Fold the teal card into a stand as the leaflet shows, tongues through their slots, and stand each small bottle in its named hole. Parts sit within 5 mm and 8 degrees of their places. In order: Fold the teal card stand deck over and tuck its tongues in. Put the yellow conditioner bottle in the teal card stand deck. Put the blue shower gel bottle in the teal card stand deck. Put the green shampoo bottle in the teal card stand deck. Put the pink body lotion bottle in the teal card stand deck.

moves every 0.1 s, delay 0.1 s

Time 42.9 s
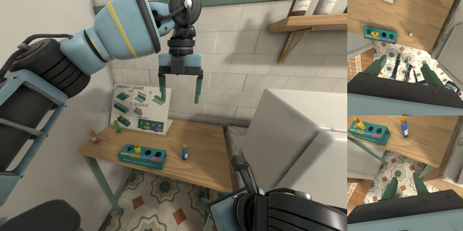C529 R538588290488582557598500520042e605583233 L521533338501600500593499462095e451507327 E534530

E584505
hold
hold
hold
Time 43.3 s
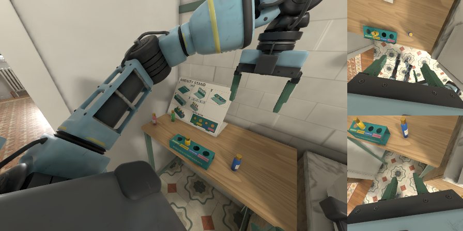C530 R556587274508582557599500485042e600582197 L557533324501600500574499432095e488507339 E554532

hold
hold
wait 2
L509513505505492499460
L517527509511483498460
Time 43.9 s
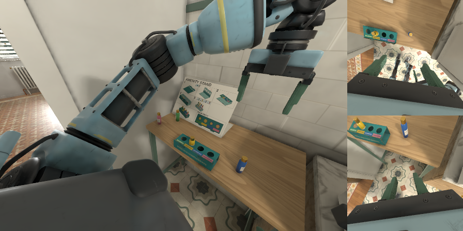C530 R557587273509582557599500483042e599582196 L559533324501600501574500433095e490507339 E555532

L520536510513479497460
L520540510514477496467
L518547511515476494500
L516551510515477493500
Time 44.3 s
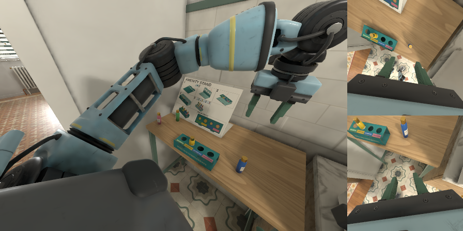C530 R557587273509582557599500483042e599582196 L567550329501598521592507461042e495511338 E555532

L513554508513480493500e513513498
L510555506511484493500
L507552504508489494500
L505547503505493496500
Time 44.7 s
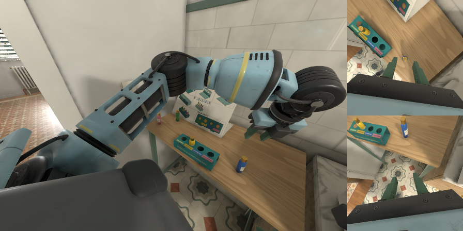C530 R557587273509582557599500483042e599582196 L572574332502592539599502490042e501519338 E555532

L503538502
L502527500500499499500
L501514500
hold
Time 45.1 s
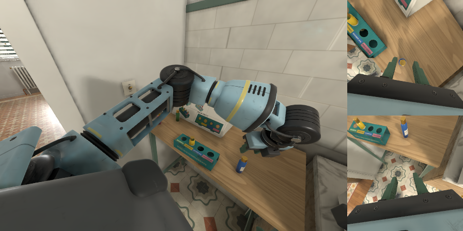C530 R557587273509582557599500483042e599582196 L573589333502591542600500495042e503525338 E555532

hold
hold
hold
L498512500
L497524500
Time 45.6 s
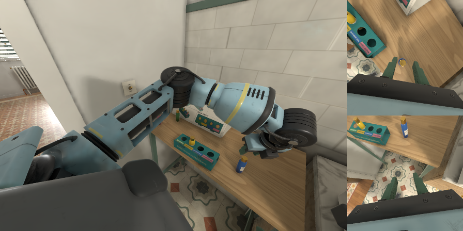C530 R557587273509582557599500483042e599582196 L574590333503591542600500494042e503526339 E555532

L497529501
L499526501
L500522500
L500516499
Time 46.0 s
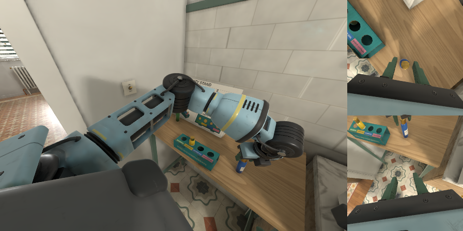C530 R557587273509582557599500483042e599582196 L573602333502591542600500494042e504532340 E555532

L500509499
hold
hold
L500500500500500500480
